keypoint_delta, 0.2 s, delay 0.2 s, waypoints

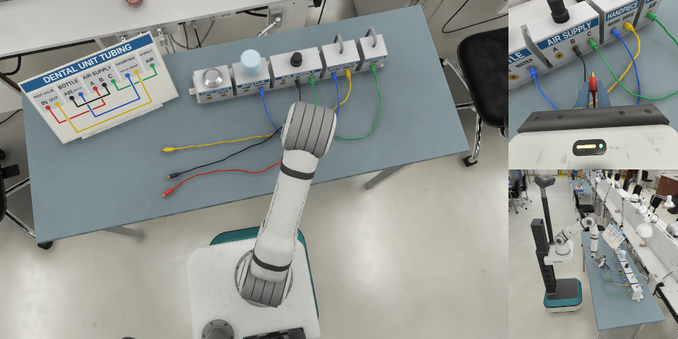R 159 1285 461, 18 63 75, 97 0 -24, 13. Base. Camera 1367, 0 98 22, 100 0 0

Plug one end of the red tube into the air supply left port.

R497521572431500490406500514
